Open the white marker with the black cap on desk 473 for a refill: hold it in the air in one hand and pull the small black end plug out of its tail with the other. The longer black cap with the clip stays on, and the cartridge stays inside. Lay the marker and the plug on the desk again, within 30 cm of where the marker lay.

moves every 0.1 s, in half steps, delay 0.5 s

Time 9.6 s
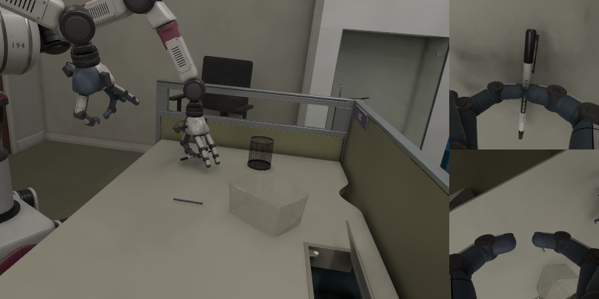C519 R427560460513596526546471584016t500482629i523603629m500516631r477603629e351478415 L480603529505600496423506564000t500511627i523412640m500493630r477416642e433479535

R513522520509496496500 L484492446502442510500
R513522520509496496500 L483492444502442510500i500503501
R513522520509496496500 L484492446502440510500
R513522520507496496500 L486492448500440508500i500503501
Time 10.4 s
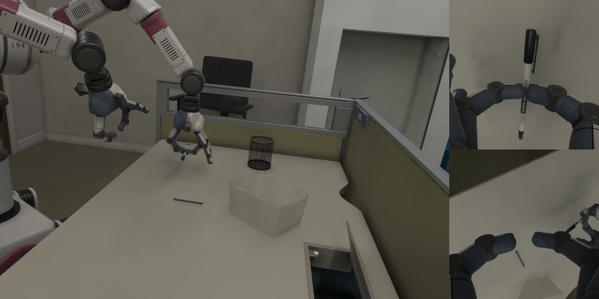C519 R434571470515590541538457582016t500482629i523603629m500516631r477603629e356492415 L473596508493600501401493490000t500511627i523420644m500493630r477423645e423480510

R511522520509496496500 L484492446494442510500
R513522520507496496500 L484490446494442508500
R513522520508496498500 L484490448493442506500
R510520518508496498500 L485492452493448506500
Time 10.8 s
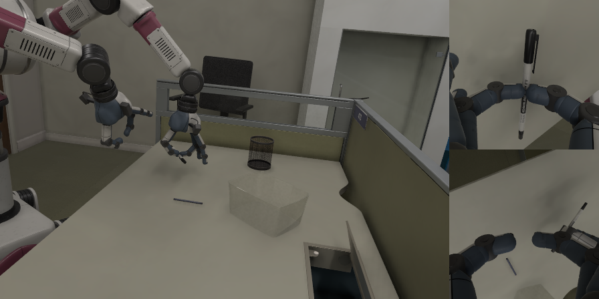C519 R436576474516587547534451580016t500482629i523603629m500516631r477603629e359499416 L470594496487599495415486449000t500511627i523422645m500493630r477423645e419481503

R509518514507496496500 L487494460493456504500
R509512510 L491496471495468503500
R504506507504500499500 L496496480496478501500
R501504504502500500500 L498498490
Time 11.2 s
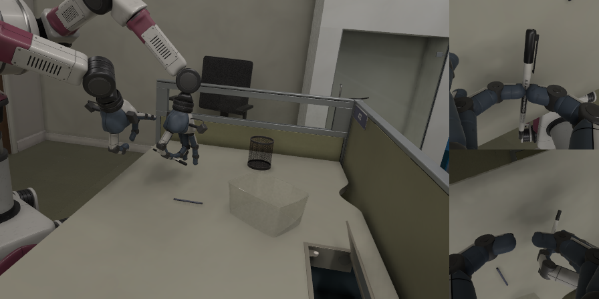C519 R439580479516584553530445578016t500482629i523603629m500516631r477603629e361507417 L466592485486598485446480419000t500511627i523422645m500493630r477423645e416481499

L498500498500498500500
hold
hold
R504502501
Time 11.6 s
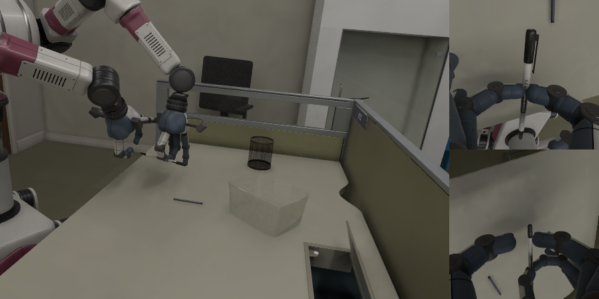C519 R441583481516581556528442576016t500482629i523603629m500516631r477603629e362511419 L464590478489597478469475408000t500511627i523422645m500493630r477423645e413479497

R507506503
R510514508
R515518511
R517520511500502500500e509528521
R517518511e506530519
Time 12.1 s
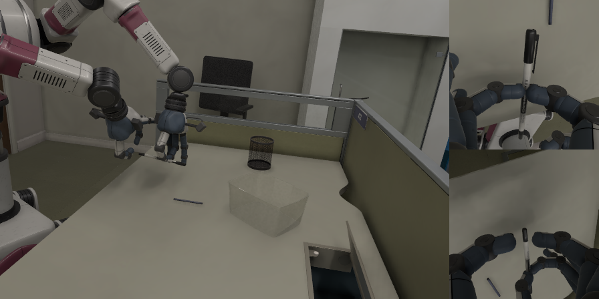C519 R441583481516581556528441576016t500482629i523603629m500516631r477603629e362512419 L463590478489597478470475408000t500511627i523422645m500493630r477423645e413479497

R514516507
R510510506
hold
hold
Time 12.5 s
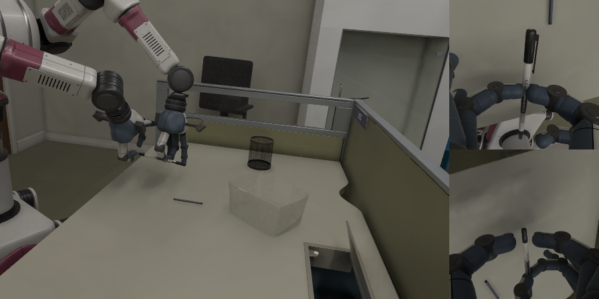C519 R444586483516581556528441576016t500482629i523603629m500516631r477603629e364516423 L463591478489597478469475408000t500511627i523422645m500493630r477423645e413479497

hold
hold
R500502502t500504500m500496500
Rt500505500m500495500
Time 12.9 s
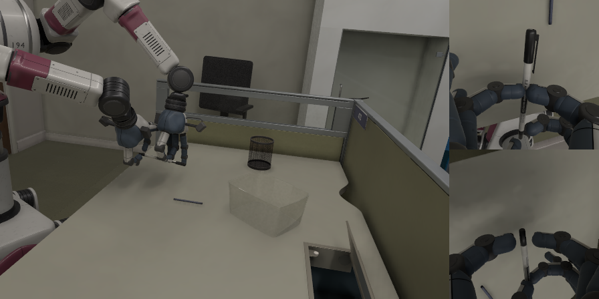C519 R446589485517581556529441576016t500482629i523603629m500516631r477603629e365520426 L463590478489597478469475408000t500511627i523422645m500493630r477423645e413479497

Rm500495500
Rt500504500m500495500
Rt500503500m500495500
Rt500503500m500495500
Rt500499500m500495500
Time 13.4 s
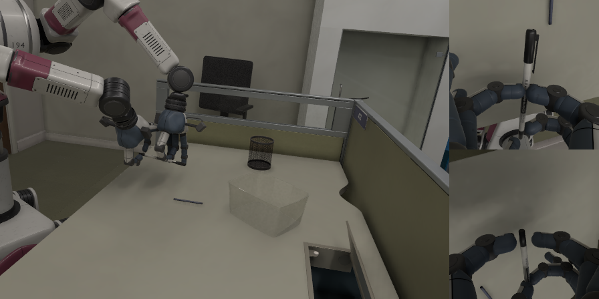C519 R446589485517581556529441576011t500485629i523603629m500513631r477603629e365520426 L463590478489597478469475408000t500511627i523422645m500493630r477423645e413479497

Rt500504497i500497502m500492495r500497502
Rt500510493i500494505m500485488r500494505
Rt500514490i500494505m500481484r500494505
Rt500511493i500494505m500485489r500494505
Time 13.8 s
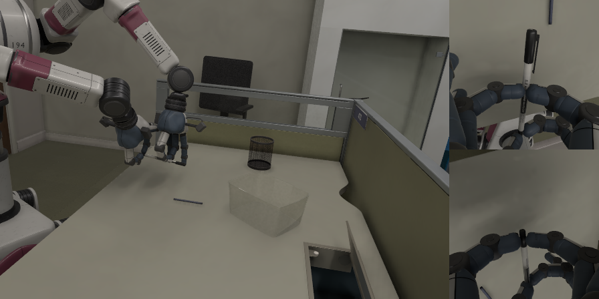C519 R446589485517581556529441576003t500488629i523603629m500509631r477603629e365520426 L463590478489597478469475408000t500511627i523422645m500493630r477423645e413479497

Rt500512493i500494505m500482488r500494505
Ri500493505m500482487r500493505
Rt500513492i500493504m500481486r500493504
Ri500493504m500480485r500493504
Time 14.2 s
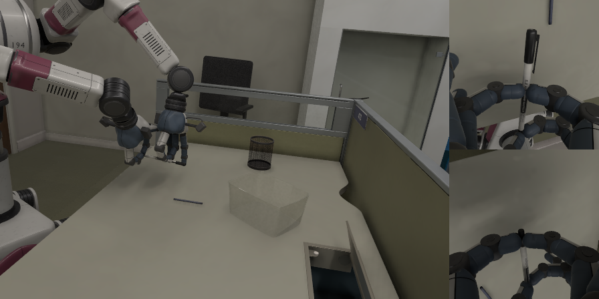C519 R446589485517581556529441576000t500489628i523598633m500506630r477598633e365520426 L463591478489597478469475408000t500511627i523422645m500493630r477423645e413479497

Rt500513491i500493504r500493504
Rt500514491i500493504m500479484r500493504
Ri500493504r500493504 Lt500488491m500520486
R498500500i500494503r500494503
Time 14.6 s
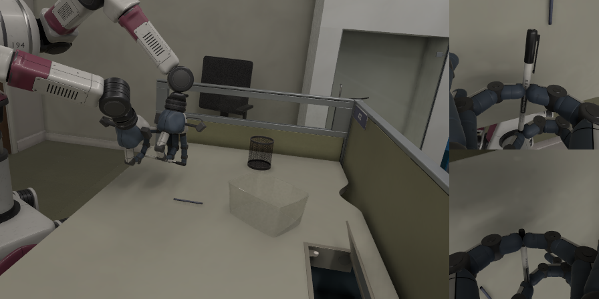C519 R446589485517581556529441576000t500489628i523590639m500507630r477590639e365520426 L463591478489597478469475408000t500511627i523422645m500493630r477423645e413479497

R496500501
R493500504
R489500505
R483500506
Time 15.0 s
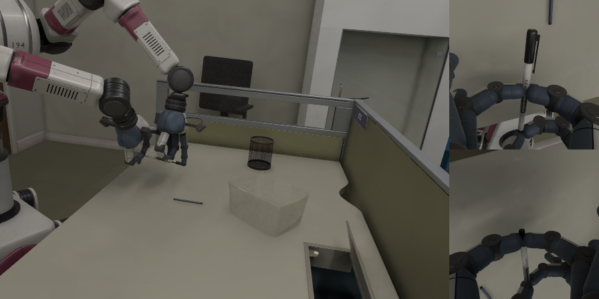C519 R446589485517581556529441576000t500489628i523582643m500507630r477582643e365520426 L463591478489597477469475408000t500511627i523422645m500493630r477423645e413479497

R477500509
R477500509
R483500506500502500500
R490498502
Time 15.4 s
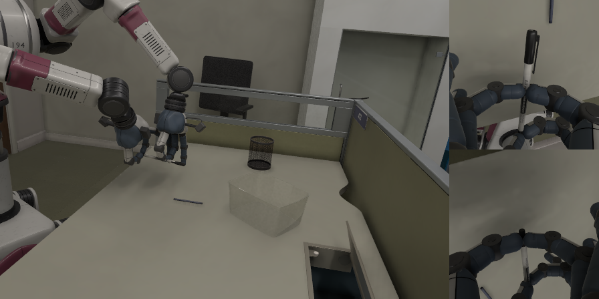C519 R445589485517581556529441576000t500489629i523579645m500507631r477579645e364519425 L463591478489597478469475408000t500511627i523422645m500493630r477423645e413479497

L500500500
R500500500
hold
hold
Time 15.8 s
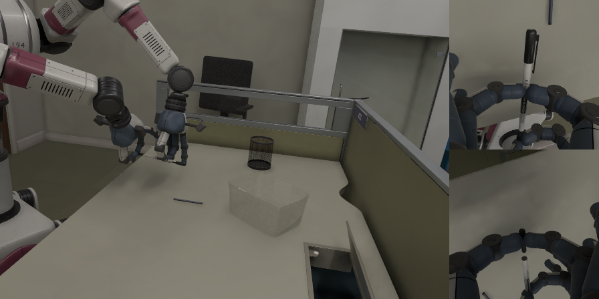C519 R441589487517581556529441576000t500489629i523579645m500507631r477579645e363517421 L464590478489597478469475408000t500511627i523422645m500493630r477423645e413479497

Re497520495
Re493540489
Re491550488
Re492552492
Re491552496
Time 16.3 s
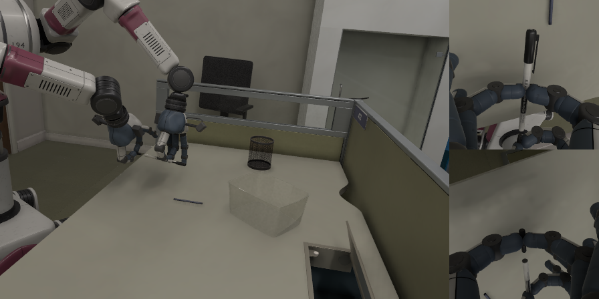C519 R440589487517581556529441576000t500489629i523579645m500507631r477579645e363516421 L464591478489597478469475408000t500511627i523422645m500493630r477423645e413479497

Re492550500 L502500502
R500504500496496499500 L507504505504496499500
R502510498491494496500 L517508511510494498500
R502514498484490493500 L532514522515490495500
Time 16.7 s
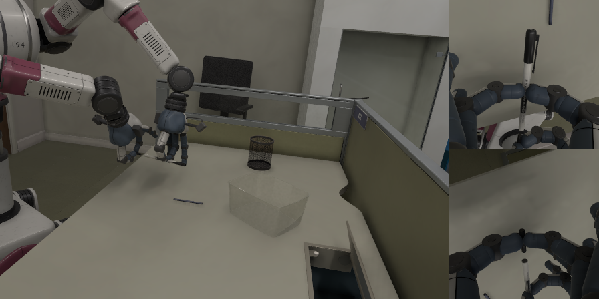C519 R440589487517581556529441576000t500489629i523579645m500507631r477579645e361526419 L464591478489597478469475408000t500511627i523422645m500493630r477423645e413479497

R500520498480484492500 L544520531521486491500e501542475
R500526498475480487500 L558526540528482489500
R501530496470480486500e508498517 L566530545533480491500
R501532496470480484500e505502515 L566532545533480492500
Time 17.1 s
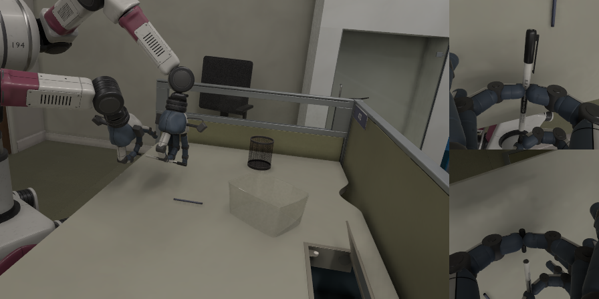C519 R441590486517583554527444578000t500489629i523579645m500507631r477579645e360532419 L465591479490598481471478407000t500511627i523422645m500493630r477423645e413481496

R500534498474482483500 L563532543531480493500
R501534496478486484500 L553534535525484494500
R499536496483490489500 L539536526520488496500
R500536498490494494500 L522536516512492497500
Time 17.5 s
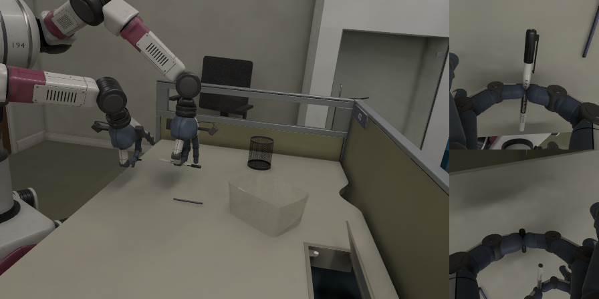C519 R441595485518590540512457590000t500489629i523579645m500507631r477579645e362530423 L477597487498600499483499402000t500511627i523422645m500493630r477423645e414492491

R500534500 L510534508505496497500
R500526500498500498500 L503526503
R498518500 L502518500
R500512500500500500500 L500512500
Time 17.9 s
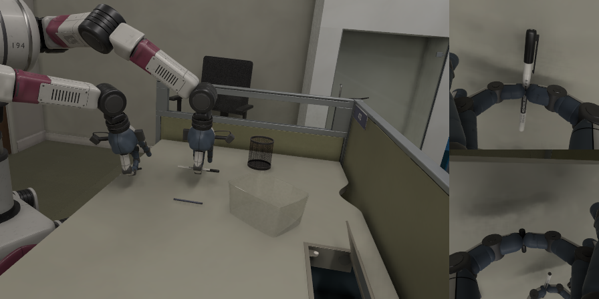C519 R441603484523593527498473596000t500489629i523579645m500507631r477579645e363531425 L489604495500598518495518402000t500511627i523422645m500493630r477423645e419509493

L500508500
R500502500
hold
hold
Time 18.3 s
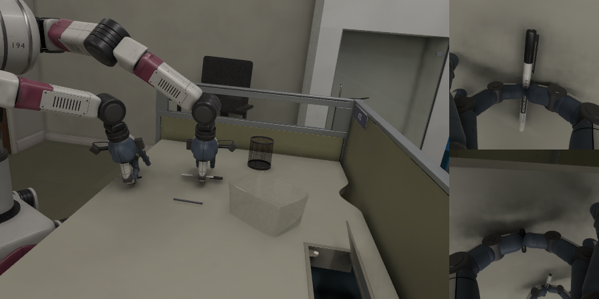C519 R441609484524594525496475597000t500489629i523579645m500507631r477579645e363533426 L490610496501598521497521402000t500511627i523422645m500493630r477423645e420515494

hold
hold
hold
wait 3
Lm500519487
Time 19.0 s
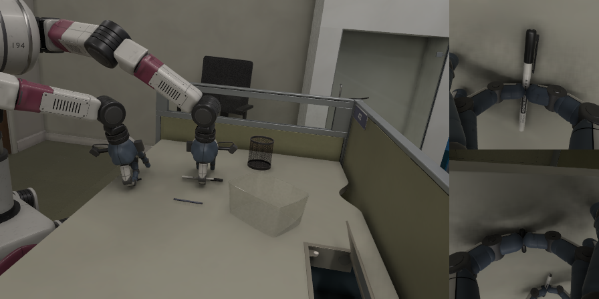C519 R441610484524594525496475597000t500489629i523579645m500507631r477579645e363534427 L490610496501598520497520402000t500511627i523422645m500493630r477423645e421515494

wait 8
Rt500508495i500499500m500486491r500499500 Lt500492495m500512493
Rt500501499i500499500m500497499r500499500 Lt500499499m500503499
Rt500499500i500501500m500501500r500501500 Lt500501500m500499500
Rt500497500i500501500m500503500r500501500 Lt500503500m500498500
Rt500496500m500504500 Lt500504500m500497500
Rt500493500i500504498m500507500r500504498 Lt500507501i500496498m500493499r500495498
Rt500491501i500513492m500508500r500513492 Lt500509502i500487493m500492500r500487493
Rt500491501i500518489r500518489 Lt500510502i500486492r500486492
Rt500492502i500515490r500515490 Lt500509502i500487492r500486492
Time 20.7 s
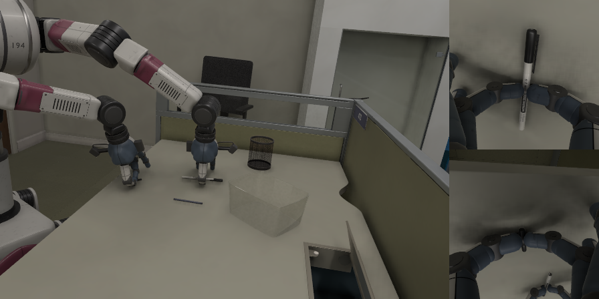C519 R441610484524594525496475597002t500488629i523579645m500508631r477579645e363534427 L490610496501598520497520402003t500512627i523422645m500491631r477423645e421515494

Rt500493501i500511492r500511492 Li500488492r500488492
Ri500507494r500507494 L500502500t500506503i500490493r500490492
R502498498i500505496 L500498500i500493494r500495495
R502486498t500496502 L500486498
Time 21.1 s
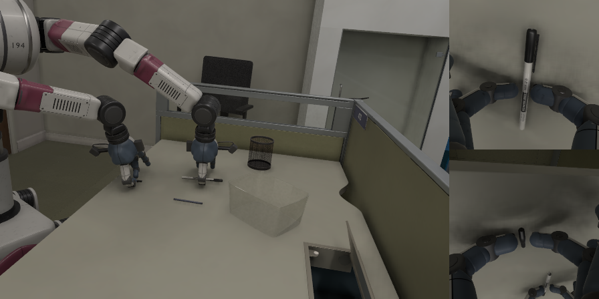C519 R441609484524594525496475597016t500482628i523590639m500516631r477590639e363534427 L490610496501598520497520402016t500518627i523412640m500484630r477413640e421515494

R500468500t500498502r500502499 L500468498t500503503i500498498r500496496
R498446500t500495501m500508500 L500446500t500507501i500496496m500492500r500493494
R500426500t500492500m500513500 L500426500t500510500i500496496m500486500
R500418502 L500418500t500507499m500488500r500496496
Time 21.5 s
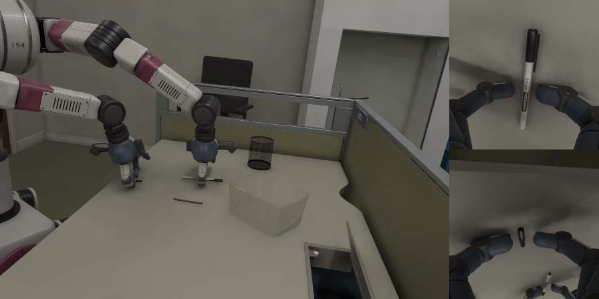C519 R441609484524594525496475597022t500477628i523601630m500517631r477601630e363533427 L490610496501598520497520402021t500522628i523399631m500483630r477402633e421514494

R500422500 L500420500t500504500i500496496
R500432500 L500432500i500496496
R500452500 L500452500t500501500e493478497
R500472500 L500472502t500500499e495492497
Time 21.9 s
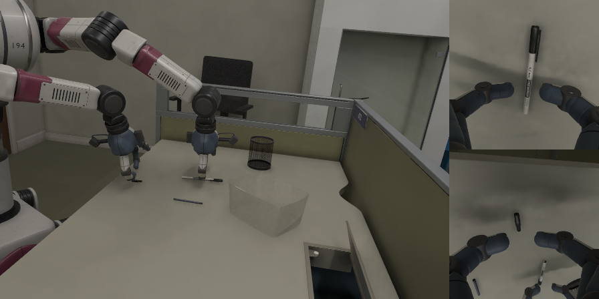C519 R441598484524594525496475597033t500473630i523602629m500523631r477603629e363527424 L490599496501598520497520402034t500528630i523400632m500477631r477399630e419507492

R500488500 L500488500
hold
hold
hold
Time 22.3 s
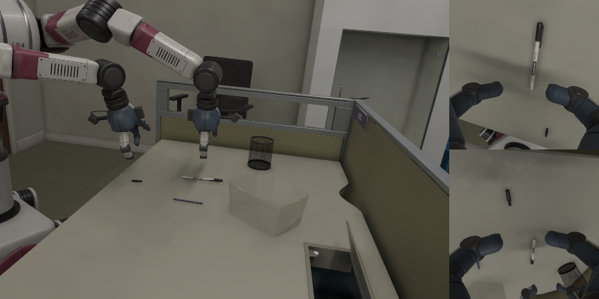C519 R441584484524594525496475597044t500468629i523602629m500530631r477603629e363519422 L490585496501598520497520402045t500532630i523401632m500470631r477398629e416498492

hold
hold
hold
hold
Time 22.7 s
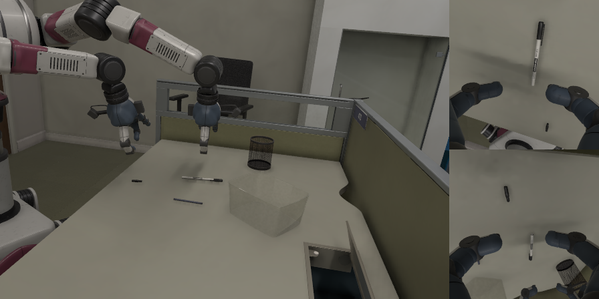C519 R441582484524594525496475597045t500467629i523602629m500530631r477603629e363518422 L490583496501598520497520402045t500532629i523401632m500470631r477398629e416497492

hold
hold
hold
hold
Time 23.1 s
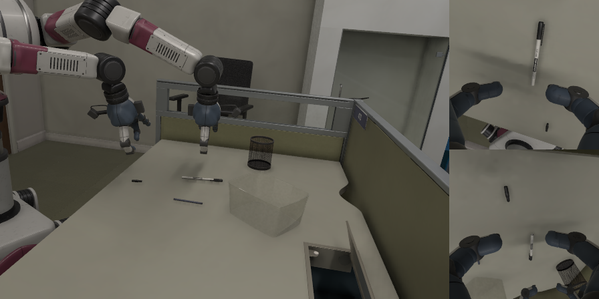C519 R441582484524594525496475597045t500467629i523602629m500530631r477603629e363518422 L490583496501598520497520402045t500532629i523401632m500470631r477398629e416497492

hold
hold
hold
hold
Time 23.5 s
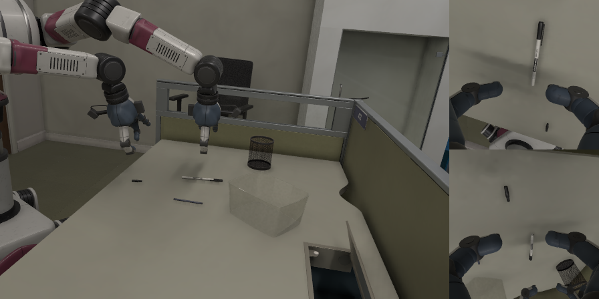C519 R441582484524594525496475597045t500467629i523602629m500530631r477603629e363518422 L490583496501598520497520402045t500532629i523401632m500470631r477398629e416497492

done
